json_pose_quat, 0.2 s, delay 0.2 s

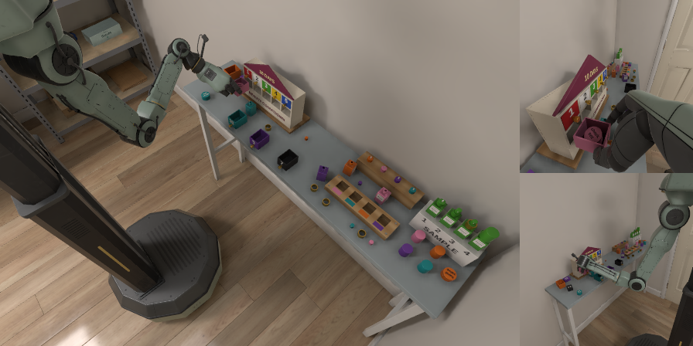R 623 102 112, 55 2 -83, 3 -100 0, 27, tips 19 25 148, 20 88 149, 8 54 76, -14 52 67. Base. Camera 72 -767 1008, 34 44 -83, 77 -63 -2
{"arm": {"position": [0.623, 0.102, 0.112], "rotation": [0.005, -0.958, -0.012, -0.287], "gripper": 0.027, "thumb": [0.019, 0.025, 0.148], "index": [0.020, 0.088, 0.149], "middle": [0.008, 0.054, 0.076], "ring": [-0.014, 0.052, 0.067]}, "base": [0.000, 0.000, 0.000]}

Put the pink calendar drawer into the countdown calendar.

{"arm": {"position": [0.626, 0.101, 0.111], "rotation": [0.005, -0.956, -0.012, -0.292], "gripper": 0.012, "thumb": [0.020, 0.039, 0.146], "index": [0.022, 0.074, 0.147]}}
